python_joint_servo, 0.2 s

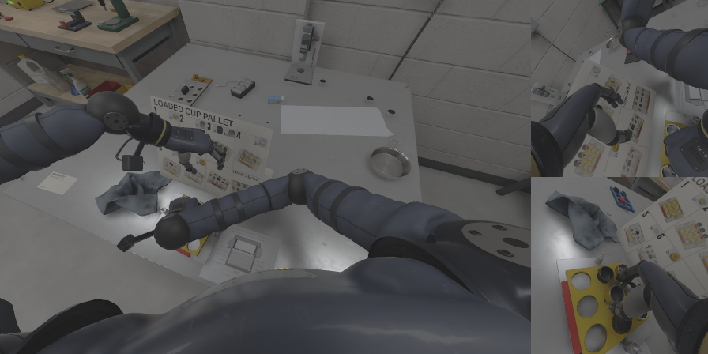R joints 49 -10 -93 97 12 -95 91, 341 207 789, -2 9 -100, 98 19 0, 32, tips 15 22 124, 24 68 125, 6 69 125, -10 43 57, -22 42 52. L joints 84 53 -86 120 98 -56 -20, 420 95 948, 0 0 -100, -11 99 0, 54, tips 15 -12 125, 24 -81 126, 6 -82 126, -10 -40 66, -21 -39 60. Torso joints 660. Base. Camera 117 -13 1356, 51 -10 -86, -19 -98 0
right.servo_j([0.848, -0.180, -1.626, 1.690, 0.215, -1.665, 1.585])
right.gripper.move(0.032)
right.move_thumb(0.015, 0.022, 0.124)
right.move_index(0.024, 0.068, 0.125)
right.move_middle(0.006, 0.069, 0.125)
right.move_ring(-0.010, 0.043, 0.057)
right.move_little(-0.022, 0.042, 0.052)
left.servo_j([1.460, 0.929, -1.498, 2.097, 1.714, -0.976, -0.354])
left.gripper.move(0.054)
left.move_thumb(0.015, -0.012, 0.125)
left.move_index(0.024, -0.081, 0.126)
left.move_middle(0.006, -0.082, 0.126)
left.move_ring(-0.010, -0.040, 0.066)
left.move_little(-0.021, -0.039, 0.060)
torso.move(0.660)
base.move(0.000, 0.000, 0.000)

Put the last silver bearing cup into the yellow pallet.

right.servo_j([0.845, -0.164, -1.626, 1.706, 0.211, -1.662, 1.588])
right.gripper.move(0.017)
right.move_thumb(0.016, 0.034, 0.122)
right.move_index(0.023, 0.062, 0.124)
right.move_middle(0.006, 0.064, 0.124)
right.move_ring(-0.010, 0.043, 0.056)
right.move_little(-0.022, 0.042, 0.051)
left.servo_j([1.460, 0.928, -1.498, 2.097, 1.713, -0.977, -0.353])
left.move_ring(-0.010, -0.041, 0.065)
